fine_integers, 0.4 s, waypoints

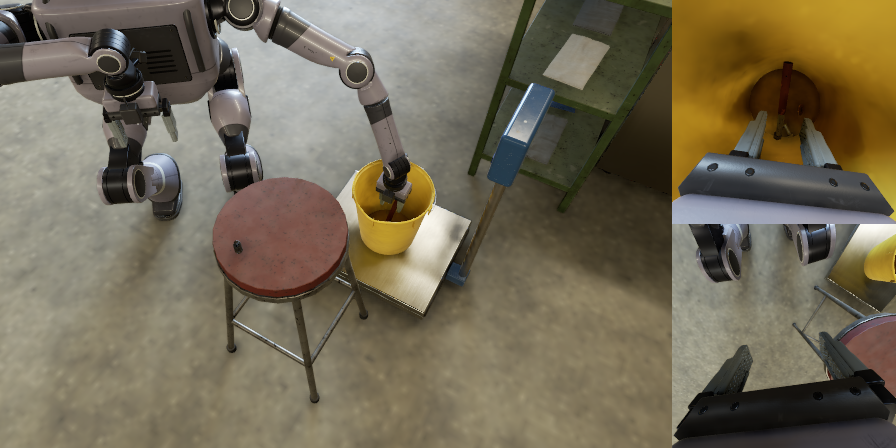R 340 29 710, 0 0 -100, 0 100 0, 94. L 242 612 221, -12 5 -99, 62 79 -4, 47. Camera 1127 317 1469, -55 7 -83, 14 99 -1
34032,2873,70982,-7,-31415,-9,9400,24201,61210,22108,-9861,-28453,-92,4729

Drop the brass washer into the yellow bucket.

34035,2880,70964,-4,-31413,-9,9400,24196,61229,23024,-9843,-28467,-190,8729
